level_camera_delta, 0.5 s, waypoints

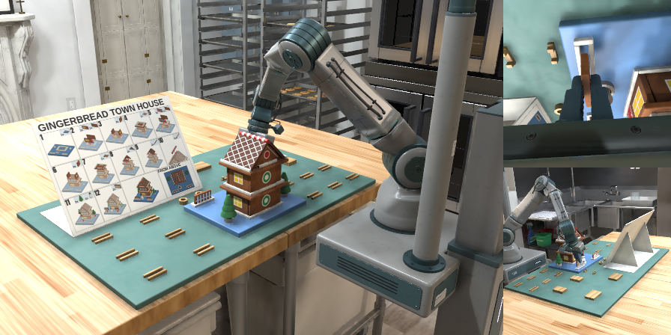R -13 570 1400, -26 93 -27, 72 0 -69, 7. Base. Camera 1547, 0 37 93, 100 0 0

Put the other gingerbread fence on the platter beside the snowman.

R500507500500500500501 B500500500
